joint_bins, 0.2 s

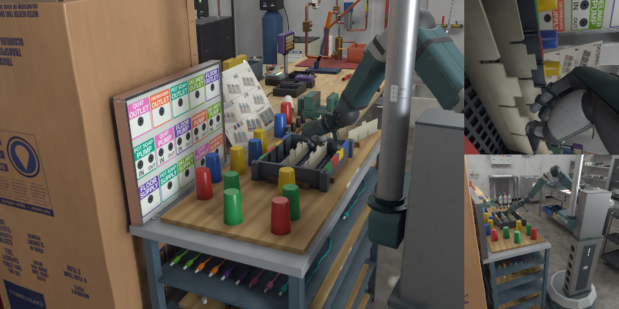R joints -58 43 101 -22 -52, 431 564 108, 65 15 -75, -12 99 9, 13, tips 15 33 124, 24 60 126, 6 61 125. Torso joints 704. Base. Camera -980 -74 689, 76 53 -37, 56 -83 -5

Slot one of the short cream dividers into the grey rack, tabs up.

131 125 108 155 131 53 128 125 128 128 131 128 128 131 128 128 128 128 128
